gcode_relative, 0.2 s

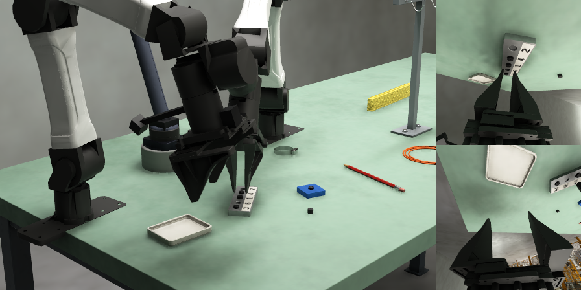R 309 -240 952, 26 13 -96, -31 95 4, 75. L 254 -69 883, 25 -48 -84, 89 45 1, 20. Camera 1009 -1049 1369, -60 73 -31, 77 63 -1

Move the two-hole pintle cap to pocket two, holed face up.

T2 G91 G1 X0.2 Y-0.5 Z0.5 A-0.1 B-0.1 C0.0 S19.8
